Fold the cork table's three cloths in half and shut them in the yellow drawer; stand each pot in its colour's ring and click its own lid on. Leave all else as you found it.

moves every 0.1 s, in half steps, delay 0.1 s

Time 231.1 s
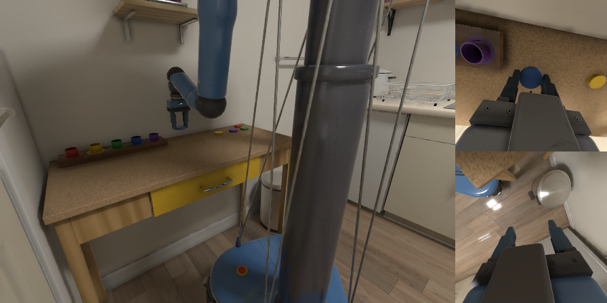C521 R601567526497599510471490595070e597527443 L440562497496600507582499557047e485525428

L425490466
L426494462
L425496460
L425496458
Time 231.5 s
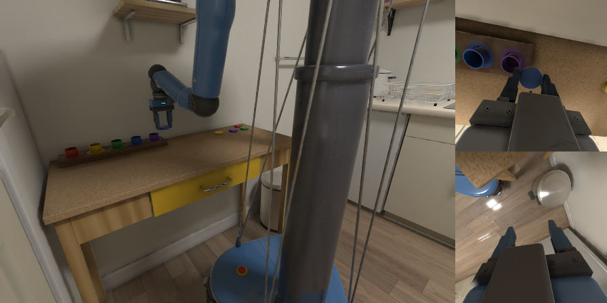C521 R601567526497599510471490595070e597527443 L424560490496600507582499557047e479524430

L427496458
L429498459
L432498462
L442500465
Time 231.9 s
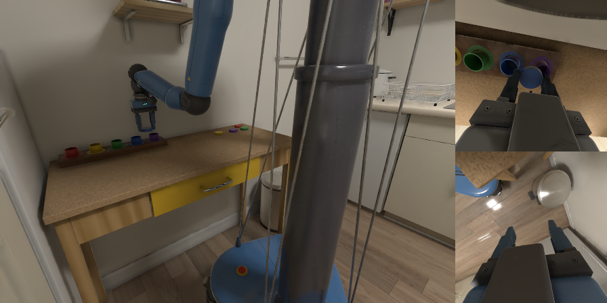C521 R601567526497599510471490595070e597527443 L407560480496600507582499557047e472522430

L456502474
L469502480
L485500489
L497500497
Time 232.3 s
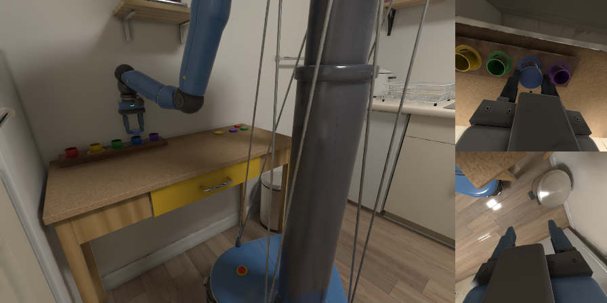C521 R601567526497599510471490595070e597527443 L398560475496600507582500557047e467521430

hold
hold
L500502500
L499506502
L499508502
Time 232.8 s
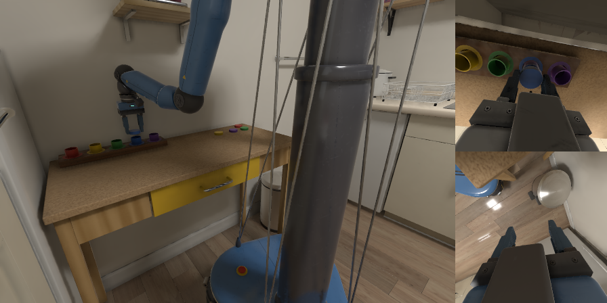C521 R601567526497599510471490595070e597527443 L398561475495600507582500557047e467521430

L502510501
L503510499
L500510500
L500510500
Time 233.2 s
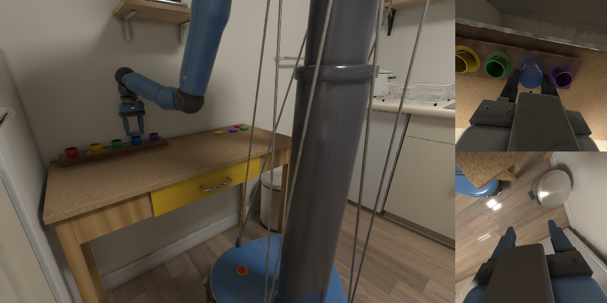C521 R601567526497599510471490595070e597527443 L398563475496600507582500557047e467521430

L500508500
L500506500
L500504500
hold
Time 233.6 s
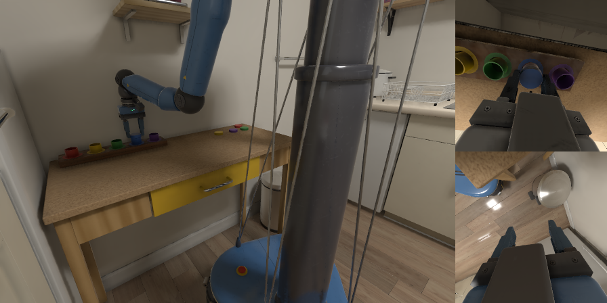C521 R601567526497599510471490595070e597527443 L398565475496600507582500557047e468521430

L500504500
L500504500
L500506500
L500508500
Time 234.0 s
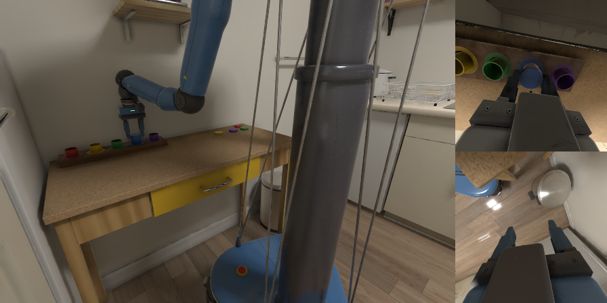C521 R602567526497599510471490595070e597527443 L398565475495600507582500557047e468521430

L500500500
hold
hold
hold
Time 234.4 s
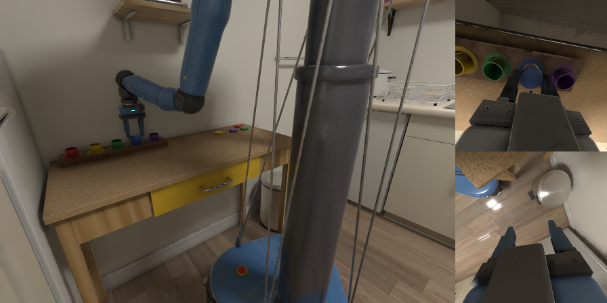C521 R601567526497599510471490595070e597527443 L398565475496600507582500557047e468521430

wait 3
L500502500
hold
L500504500
hold
L500506500
hold
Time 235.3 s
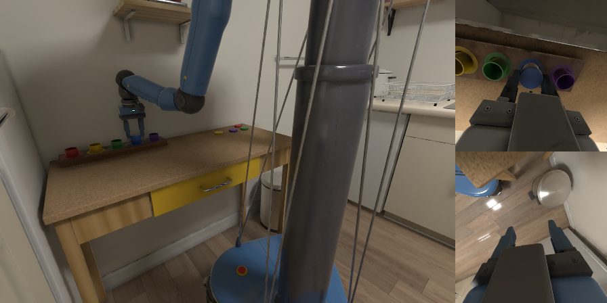C521 R602567526497599510471490595070e597527443 L398565475495600507582500557047e468521430

L500508500
hold
L500510500
hold
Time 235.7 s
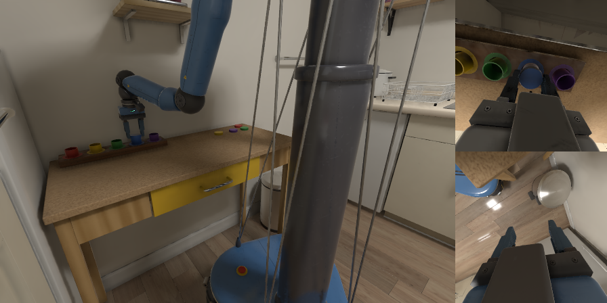C521 R602567526497599510471490595070e597527443 L398566475495600507582500557047e468521430

L500510500
L500512500
L502512501
L502512501
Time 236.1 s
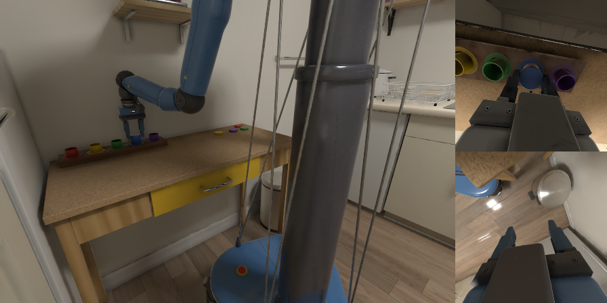C521 R602567526497599510471490595070e597527443 L398566475495600506582501557047e468521430

L502512501
L501508498
L501510498
hold
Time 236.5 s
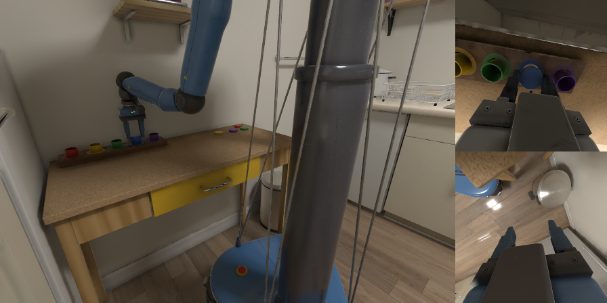C521 R602567526497599510471490595070e597527443 L398567475495600507582500557047e468521429

L501510498
L500512500
hold
L500514500
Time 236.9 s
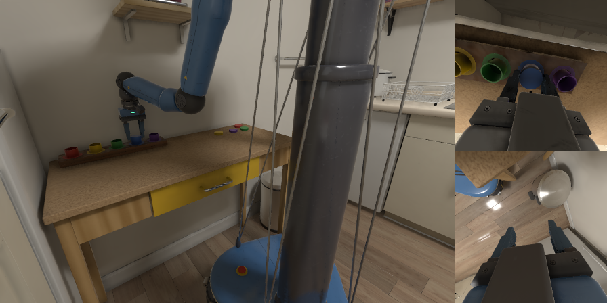C521 R602567526497599510471490595070e597527443 L398567475495600507582500557047e468521429

hold
L501514498
L500516500
L500516500
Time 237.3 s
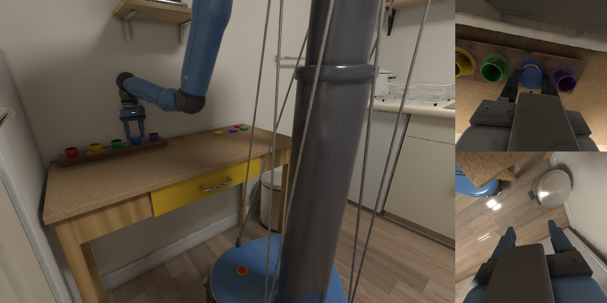C521 R602567526497599510471490595070e597527443 L398567475495600507582500557047e468521429

L500518500
hold
L500518500
L500518500
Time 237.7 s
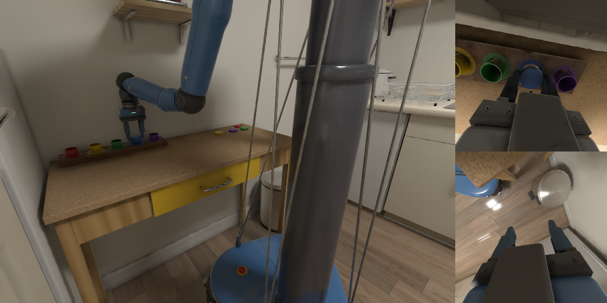C521 R602567526497599510471490595070e597527443 L398567475495600507582500557047e468521429

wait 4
L500520500
L500522500
hold
hold
L500518500
L500512500
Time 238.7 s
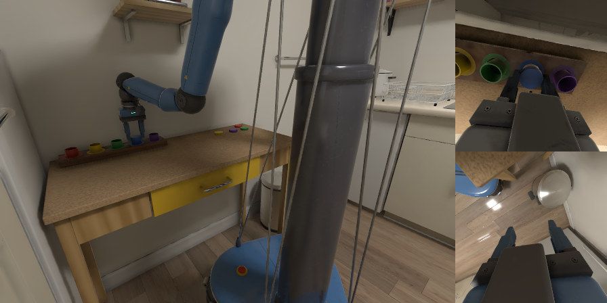C521 R602567526497599510471490595070e597527443 L398567475495600508582500557047e468521429

L500508500
L500504500
L500500500
L500498500
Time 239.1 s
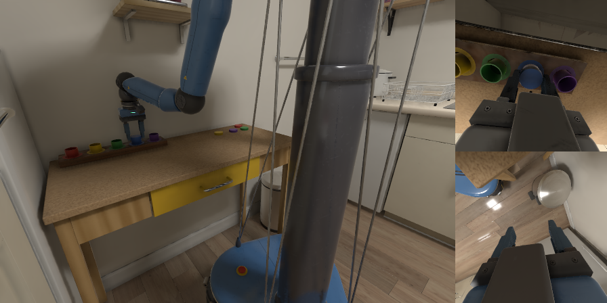C521 R602567526497599510471490595070e597527443 L398567475495600507582500557047e468521430

L500496500
L500494500
hold
hold
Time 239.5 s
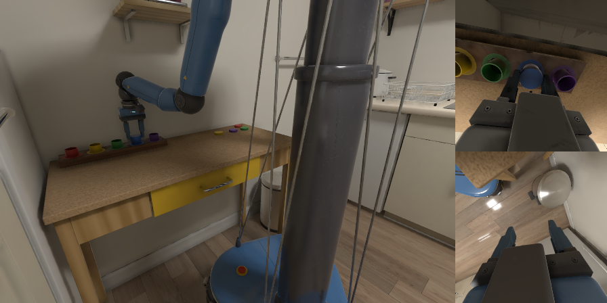C521 R601567526497599510471490595070e597527443 L398567475496600507582500557047e468521430

hold
L500502500
L500504500
L501504498
L501504498
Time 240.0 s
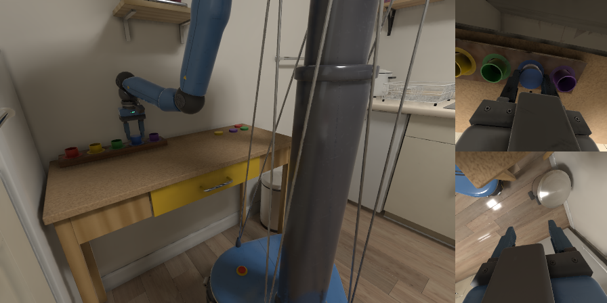C521 R601567526497599510471490595070e597527443 L398567475496600507582500557047e468521430

hold
hold
L500502500500500500513
hold
hold
